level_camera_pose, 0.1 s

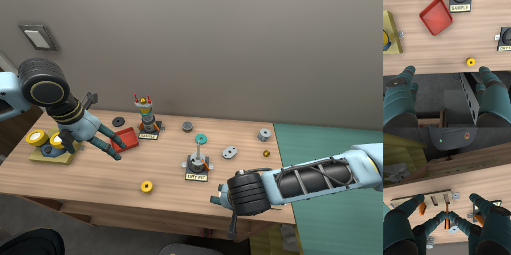R 122 561 158, 7 97 23, -96 0 29, 81, tips 18 -49 131, 19 49 131, -19 8 128, -19 -8 128. L -261 423 257, 0 100 0, 99 0 -15, 112, tips 19 66 131, 19 -66 131, -19 -66 131, -19 66 131. Base. Camera 1482, 0 79 61, 100 0 0
R530640289507597523404500529081t500500500i500500500m500500500r500500500 L435606314500600500599500485112t500500500i500500500m500500500r500500500 B500500500

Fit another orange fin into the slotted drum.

R513635293512598518417500556081i500499500m500484491r500516491 L434606314500600500599500485112
